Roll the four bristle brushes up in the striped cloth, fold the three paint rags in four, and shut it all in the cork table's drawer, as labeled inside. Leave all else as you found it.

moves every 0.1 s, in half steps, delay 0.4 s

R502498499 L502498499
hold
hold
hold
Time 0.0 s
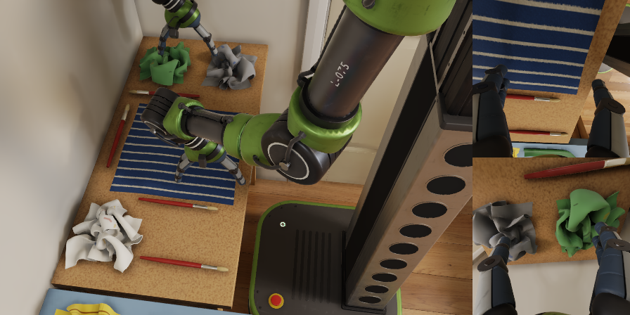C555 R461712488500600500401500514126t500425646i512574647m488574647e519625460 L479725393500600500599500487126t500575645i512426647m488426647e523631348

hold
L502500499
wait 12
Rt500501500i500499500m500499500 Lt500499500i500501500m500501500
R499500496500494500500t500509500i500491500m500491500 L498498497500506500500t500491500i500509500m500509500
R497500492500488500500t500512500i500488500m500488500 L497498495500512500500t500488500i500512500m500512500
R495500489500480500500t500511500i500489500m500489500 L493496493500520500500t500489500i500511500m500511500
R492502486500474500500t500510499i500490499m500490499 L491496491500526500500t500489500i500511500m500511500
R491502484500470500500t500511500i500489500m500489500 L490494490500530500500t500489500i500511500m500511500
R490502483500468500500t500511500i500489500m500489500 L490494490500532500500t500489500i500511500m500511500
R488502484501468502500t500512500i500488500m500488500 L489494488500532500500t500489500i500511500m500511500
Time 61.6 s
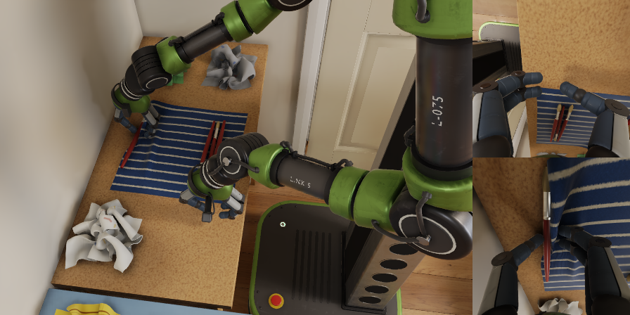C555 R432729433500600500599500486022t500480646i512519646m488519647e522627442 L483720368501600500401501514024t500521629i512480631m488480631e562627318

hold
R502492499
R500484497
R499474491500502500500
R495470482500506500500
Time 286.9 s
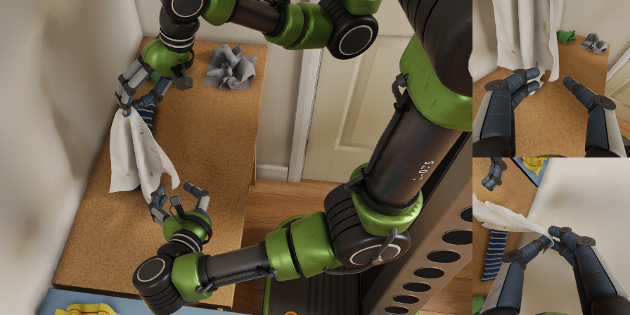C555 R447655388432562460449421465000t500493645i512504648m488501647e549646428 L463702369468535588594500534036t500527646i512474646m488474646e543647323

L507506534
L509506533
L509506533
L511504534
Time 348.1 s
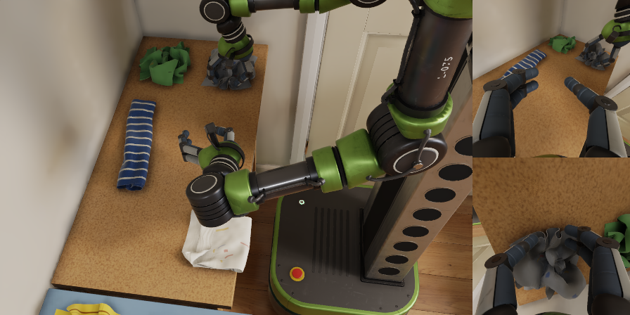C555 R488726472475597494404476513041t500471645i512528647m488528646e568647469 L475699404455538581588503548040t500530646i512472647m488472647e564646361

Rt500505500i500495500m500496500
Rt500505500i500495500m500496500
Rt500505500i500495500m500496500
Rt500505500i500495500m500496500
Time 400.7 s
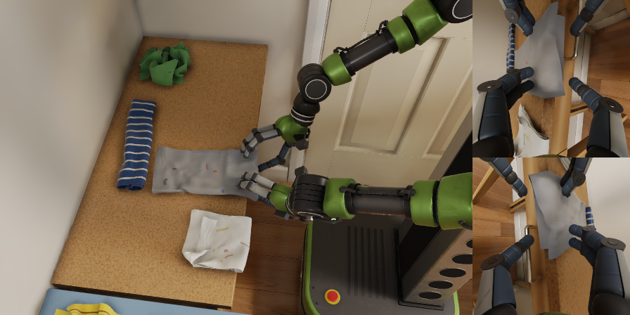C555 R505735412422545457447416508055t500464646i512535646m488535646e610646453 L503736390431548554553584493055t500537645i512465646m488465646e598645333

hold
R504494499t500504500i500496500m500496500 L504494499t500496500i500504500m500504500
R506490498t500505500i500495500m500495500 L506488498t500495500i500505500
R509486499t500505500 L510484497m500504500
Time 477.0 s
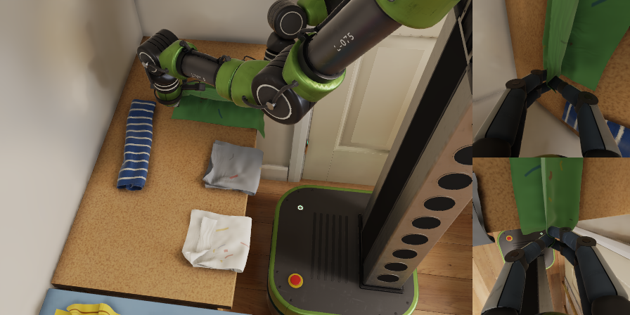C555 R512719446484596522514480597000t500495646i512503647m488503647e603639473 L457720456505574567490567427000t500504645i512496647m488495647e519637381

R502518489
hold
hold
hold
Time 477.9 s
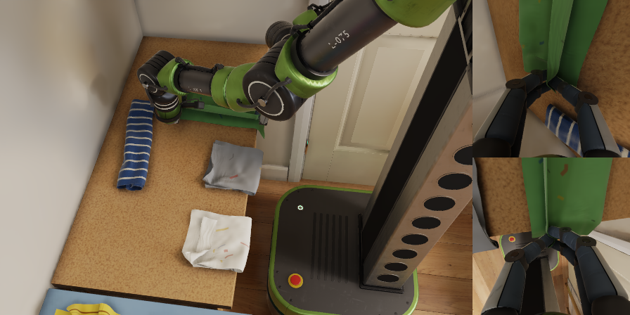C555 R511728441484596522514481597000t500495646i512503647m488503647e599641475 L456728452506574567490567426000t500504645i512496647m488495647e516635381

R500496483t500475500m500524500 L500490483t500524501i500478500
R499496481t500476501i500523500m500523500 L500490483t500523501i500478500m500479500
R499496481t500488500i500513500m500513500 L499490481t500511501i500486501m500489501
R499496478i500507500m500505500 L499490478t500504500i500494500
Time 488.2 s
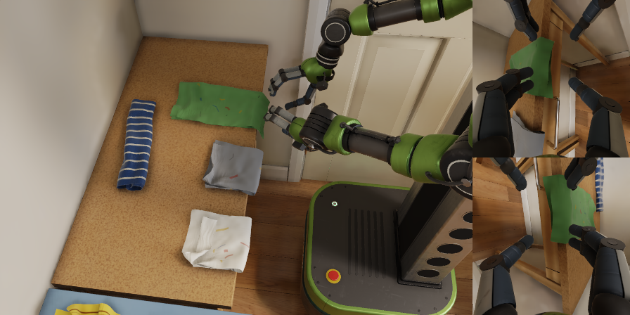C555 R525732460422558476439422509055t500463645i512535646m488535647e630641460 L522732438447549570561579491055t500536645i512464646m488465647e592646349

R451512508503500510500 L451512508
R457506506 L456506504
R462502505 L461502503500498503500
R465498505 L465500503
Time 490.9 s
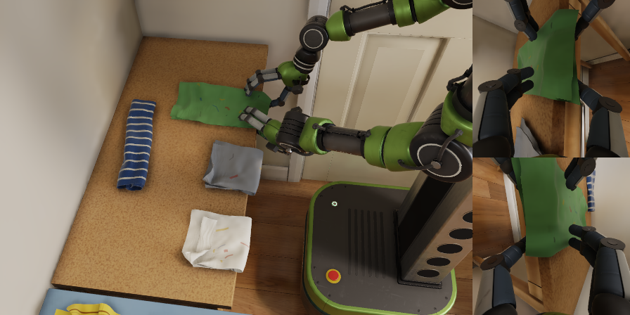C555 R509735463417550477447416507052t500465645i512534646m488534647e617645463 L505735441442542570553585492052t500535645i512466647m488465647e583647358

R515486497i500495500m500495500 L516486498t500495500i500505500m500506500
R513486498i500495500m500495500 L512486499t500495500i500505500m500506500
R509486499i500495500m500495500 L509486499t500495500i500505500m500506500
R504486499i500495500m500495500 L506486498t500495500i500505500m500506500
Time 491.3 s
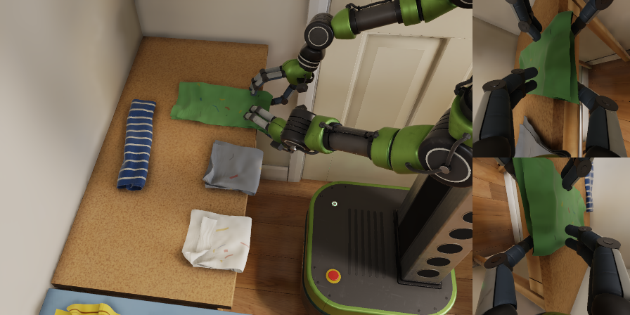C555 R511733462417550477447415507042t500470645i512529647m488529647e621644462 L508733440442542570553585492041t500529646i512472647m488471647e586647355

R502488499i500495500m500495500 L502488499t500495500i500505500m500506500
R499490498i500495500m500495500 L498490501t500495500i500505500m500506500
R497492500i500495500m500495500 L496492501t500495500i500505500m500506500
R496494501i500495500m500495500 L496494501t500495500i500505500m500506500
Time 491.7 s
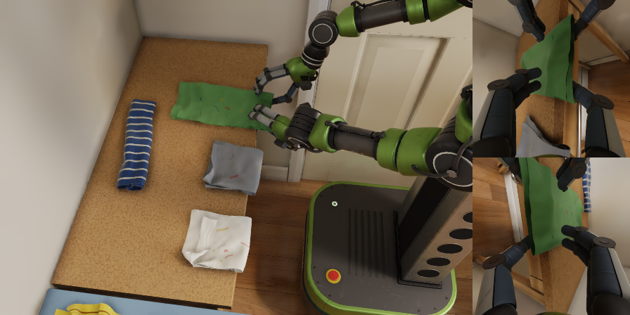C555 R513730462417550477447415508039t500467645i512523646m488523647e623644462 L510731440442542570553585492029t500523645i512477647m488478647e588647354

Ri500495500m500495500 L496496501t500495500i500505500m500506500
R500500500i500495500m500495500 L496500501t500495500i500505500m500506500
R502504499i500495500m500495500 L497504500t500495500i500505500m500506500
R503506498i500495500m500495500 L500506500t500495500i500505500m500506500
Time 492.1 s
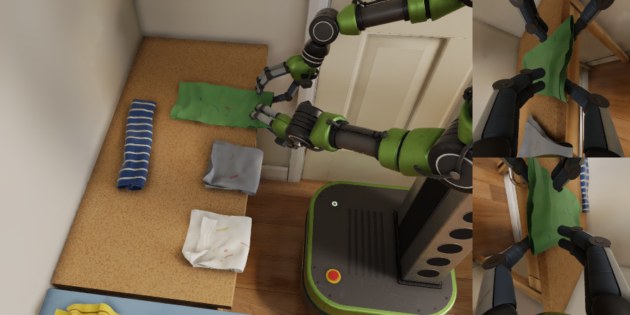C555 R513729462416550477447415508034t500467645i512517647m488517647e624643462 L510729440442542570553585492017t500518645i512483647m488484647e588647353

R504506499i500495500m500495500 L504506499t500495500i500506500m500506500
R504504499i500495500m500495500 Lt500495500i500506500m500506500
Ri500495500m500495500 L504502499t500495500i500506500m500506499
Ri500495500m500495500 Li500507499
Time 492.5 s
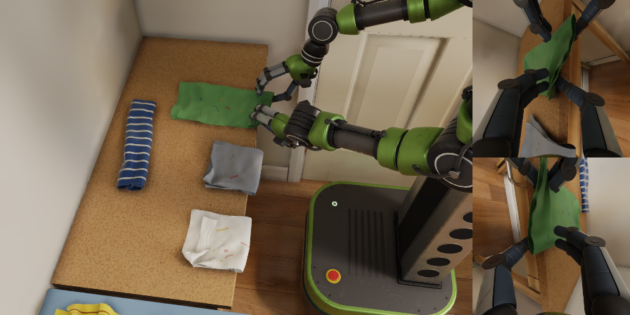C555 R513729462416550477447415508028t500467645i512512647m488512647e624643462 L509729440442542570553585492005t500512646i512489647m488491647e588647353

Ri500495500m500494500 Lt500495498i500505498m500507497
Rt500501500i500499499m500499499 Lt500487494i500511495m500513494
Rt500510498i500494497m500494497 Lt500480489i500517492m500519491
Rt500518496i500489494m500489494 Lt500476487i500520490m500522489
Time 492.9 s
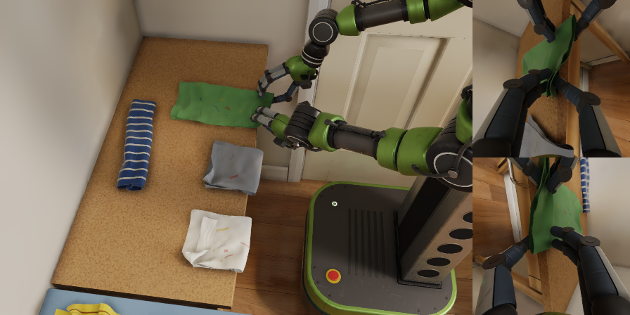C555 R513730462416550477447415508022t500467645i512506647m488506647e624643462 L509730440442542570553585493000t500508647i512493648m488494648e588647353

Rt500522493i500485492m500485492 Lt500477487
Rt500517494i500487494m500487494 Lt500482491i500514493m500517492
Rt500512496i500490496m500489495 Lt500488494i500510495m500512494
Rt500512496
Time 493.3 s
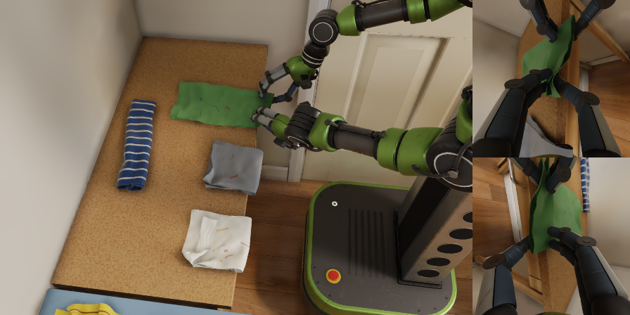C555 R513730462416550477447415508016t500469645i512502646m488502646e624643462 L509730440442542570553585492000t500507646i512494648m488495648e588647353

hold
Rt500514495 Lm500512495
Ri500491495
hold
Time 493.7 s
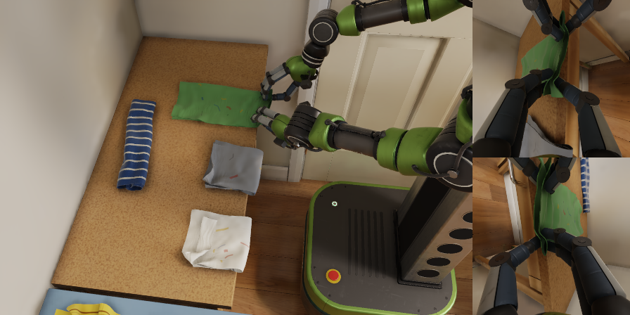C555 R513730462416550477447415508000t500481643i512493643m488494643e624643462 L509730440442542570553585492000t500508646i512495647m488495648e588647354

hold
R509498499 L506496498
R515494497500500497500 L515494497500500497500
R527490496501500494500 L525490494499500496500
R533486494500500493500 L533488494500500493500
R537486493499500491500 L538486495500500493500
R538484495499500491500 L540486494499500491500
R540484494499500491500 L540484494499500491500
R538482495500500493500 L540482494499500491500
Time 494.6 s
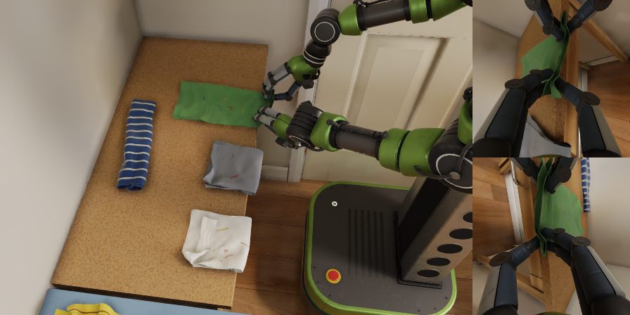C555 R515729462417551477446416508000t500481643i512493643m488494643e625643461 L511729440443543570554584492000t500508646i512495647m488495648e589647352

R540482494500500493500 L540482494500502493500
R538480495498500494500 L537480493500502493500
R538480495498500494500 L537480493
R535478495498500494500 L537476493499500496500
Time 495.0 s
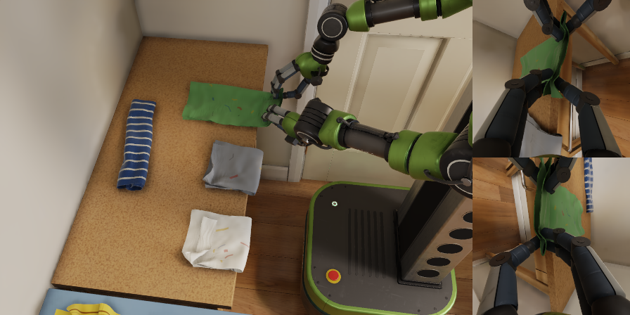C555 R521727461420555477442419508000t500481643i512493643m488494643e630641460 L517727439445546570558581492000t500508646i512495647m488495648e592646349

R535476495 L537476493499500496500i500510496
R535476495499500496500 L535474495499500496500
R535474495 L535476495499500496500
R534474496499500496500 L534474496499500496500
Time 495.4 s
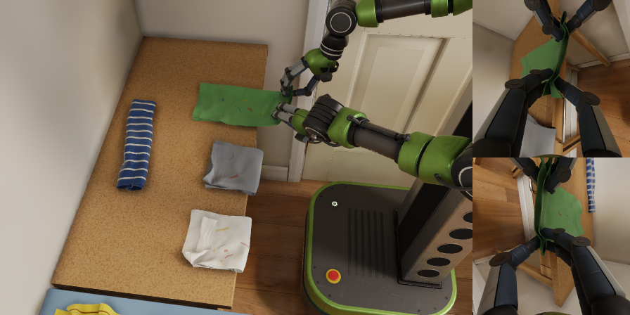C555 R527724460422558476439421509000t500481643i512494643m488494643e635639459 L523724438447548570561579491000t500508646i512495647m488495648e596645345

R534474496 L535474495
R532474497500500497500 L533474494500500497500
R529478496500500497500 L528478495500500497500
R522482497 L522482497500500497500
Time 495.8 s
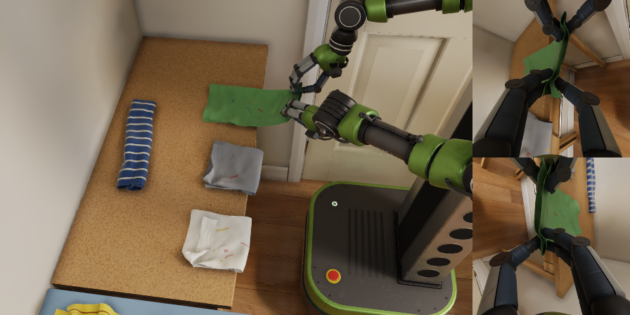C555 R533720459423560476437423509000t500481643i512494643m488494643e641637458 L529720437448550569563577491000t500508646i512495647m488495648e598644340

R515490497
hold
hold
hold
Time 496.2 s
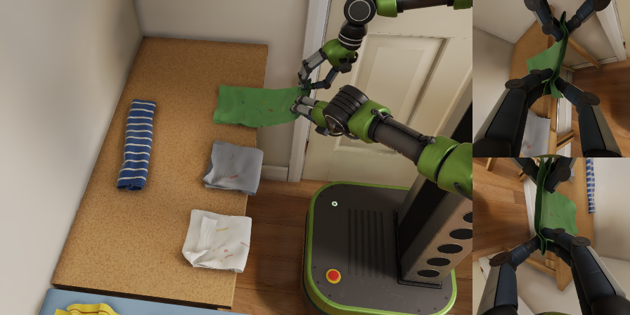C555 R539716458425561476435424509000t500481643i512494643m488494643e646633456 L535716436449551569564576491000t500508646i512495648m488495648e600643335

hold
hold
hold
hold
hold
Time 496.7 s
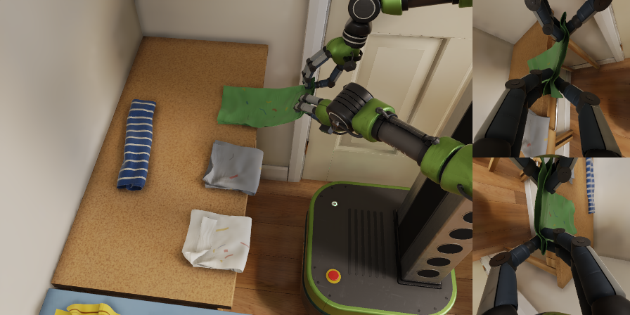C555 R540715458425562476435424509000t500481643i512494643m488494643e647633456 L536715436450552569565576491000t500508646i512495648m488495648e600643334

R492492503499500496500 L491494501499500496500
R483486504499500491500 L482488503499500491500
R467476506498500487500 L467476506498500487500
R456470507497500482500 L457470508497500482500
R448464510498500480500 L448464510498500480500
R445462509497500478500 L445464509497500478500
R444466510497500475500 L444464510495500476500
R441470510496500473500 L443468509495500476500
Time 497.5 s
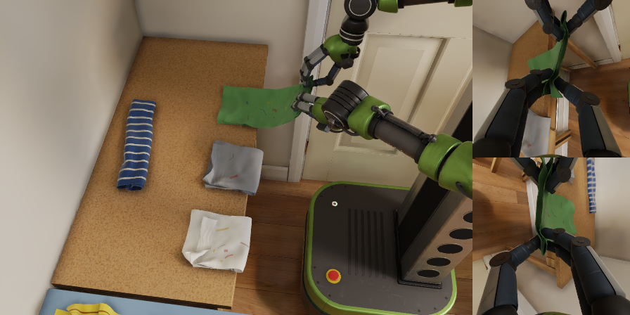C555 R538713459427564476432427510000t500481643i512494643m488494643e645634456 L534714436452554569568573490000t500508646i512495647m488495648e600643337

R439476511496500473500 L441476510497500475500
R439484511497500475500 L438484510497500475500
R438492512495500476500 L438494512497500475500
R438502512495498476500 L438502512495500476500
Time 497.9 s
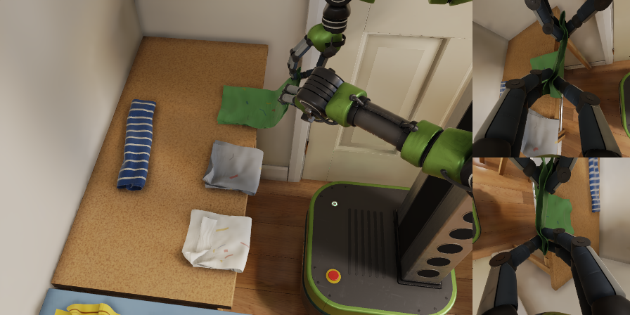C555 R528707460437573475423437511000t500481643i512494643m488494643e631641460 L525707438460561568577563489000t500508646i512495647m488495648e595646347

R438510512495498476500 L438510512495500476500
R439514514497500475500 L439514511495500476500
R442520512497500475500 L442520512495500476500
R445526512498500477500 L445526509495498476500
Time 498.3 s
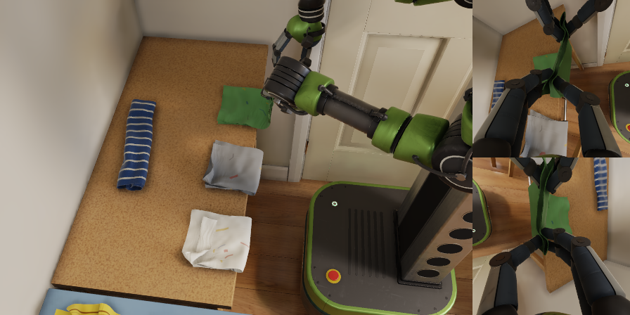C555 R520705462446580473416447512000t500482643i512494643m488494643e620645463 L516705440468567567584553488000t500508646i512495647m488495648e588647354

R448532510498500477500 L448532510497498478500
R451538510497500478500 L453538509497500478500
R455542510498500477500 L457542508498500477500
R461546511497500475500 L461546508497500475500
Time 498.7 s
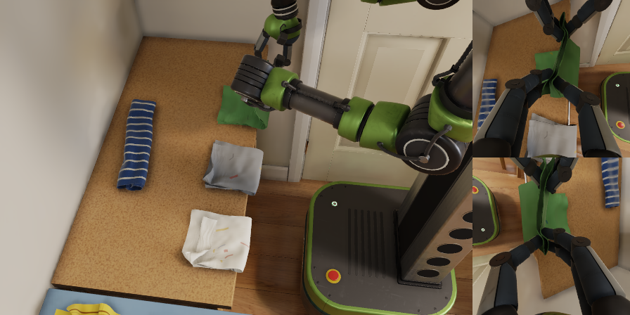C555 R510708464458586471409460513000t500482643i512494643m488494643e602647466 L506708442477572565590541487000t500508646i512495647m488496648e575646363

R467550509496500473500 L466550507496500473500
R473550507496500473500 L472550505496500473500t500486494i500510495m500513494
R479544505497500478500 L478544503495500476500t500484492i500512494m500515493
R485534503499500481500 L487534502496500481500t500482491i500514493m500516492
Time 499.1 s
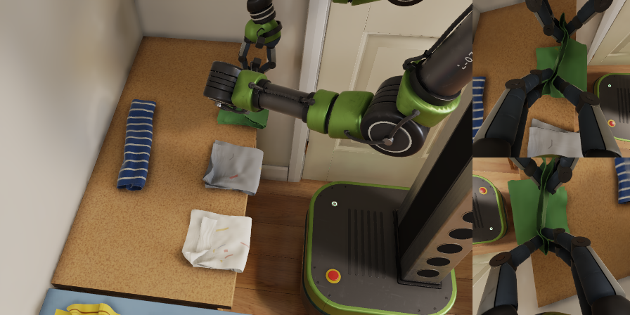C555 R502714466469590470405472513000t500482643i512494643m488494644e586646469 L498714444487576564595528486000t500508646i512495647m488496648e561644370

R494520502499500488500 L494520499t500480489i500515492m500518491
Lt500478488i500517491m500519490
R503502500 L503502498t500484492i500512494m500515493
Lt500488495i500509496m500512495
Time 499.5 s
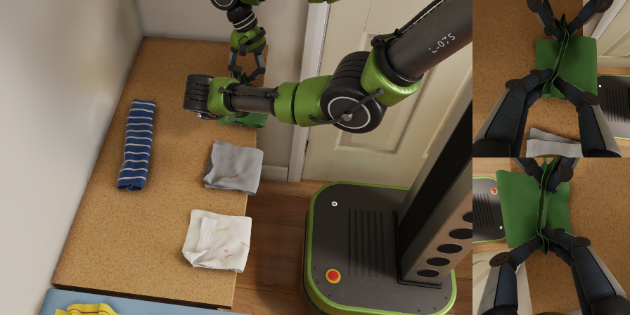C555 R497722467482593468402486514000t500482643i512494643m488494644e571643472 L493722445498578563598514486000t500508646i512495647m488496648e545636377

hold
hold
R497498500501500502500 L499498498
R494498499501500504500t500509497i500500498m500499498 L496498498501500504500t500494496i500503497m500504496
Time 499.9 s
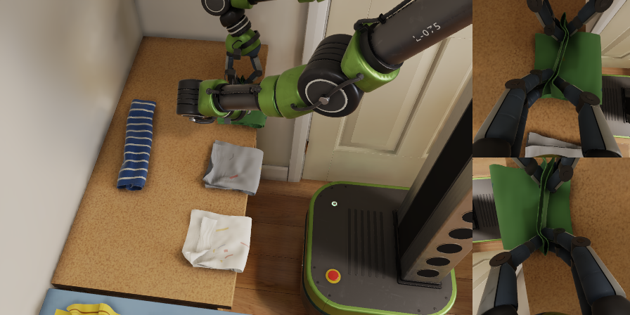C555 R496725467487594467401491514000t500482643i512494643m488494644e565641473 L492725445502578562599509486000t500508646i512495647m488496648e538632380

R493498500500500507500t500498501i500518502m500517502 L494498499502500506500t500509499i500489500m500489499
R493500500501500509500t500490503i500532503m500529503 L492500499503500510500t500520499i500479499m500481498
R491500501501500512500t500487503i500529503 L490500500501500512500t500522500i500477500m500477499
R490500500502500513500t500490502i500521502m500522502 L488500501502500513500t500515500i500485500m500483500
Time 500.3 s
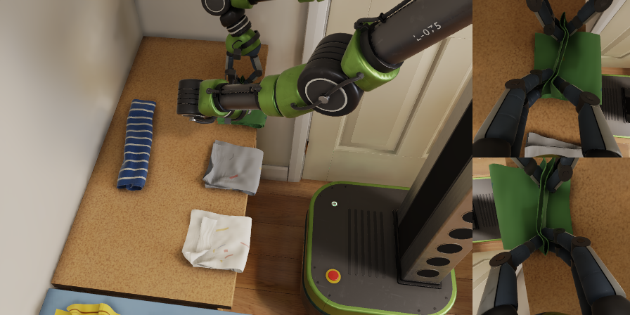C555 R496725467487594467401491514000t500482643i512494643m488494644e565641473 L492725445502579562599509486000t500508646i512495647m488496648e538632381

R488500501502500513500t500496501 L487498502502500513500t500506500m500491500
R486498500502500513500m500506500 L487498502502500513500
R484496502502500513500 L484496502502500513500
R481494501502500513500 L484494502502500513500
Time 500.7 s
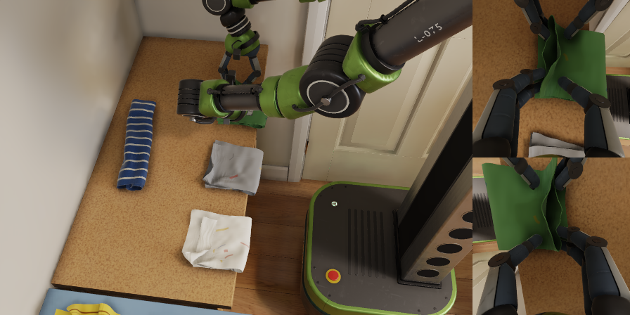C555 R494725468483593468402487514026t500475645i512518646m488517646e566641473 L490726445498578562598513486026t500523645i512479647m488481646e539632380

R482492503502500513500 L483492500502500513500
R481488501502500516500 L481488501502500516500
R481482501503500518500 L481480501503500518500
R481474501504500519500 L480472502504500519500
